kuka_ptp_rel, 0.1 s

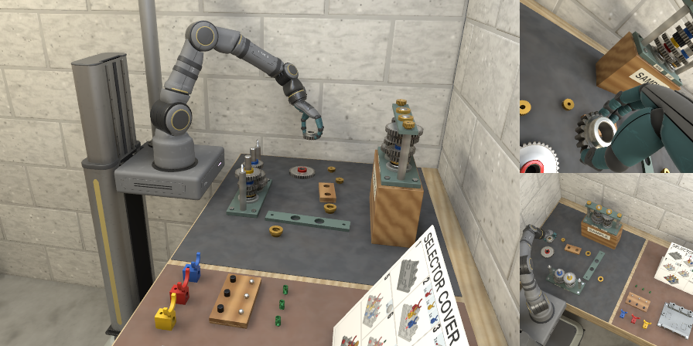R joints -54 21 -22 103 -36 48 89, 483 188 985, 0 0 -100, 84 -54 0, 41, tips 13 13 104, 21 67 105, 5 67 105. Torso joints 555. Base. Camera 601 -1236 1478, -18 89 -41, 98 20 0

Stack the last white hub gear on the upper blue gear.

PTP_REL {A1 -0.05, A2 0.01, A3 0.01, A4 -0.01, A5 -0.02, A6 0.04, A7 0.05}
GRIP(26.2)
SET_base({forward -9.5, left -25.5, turn_left 0.05})
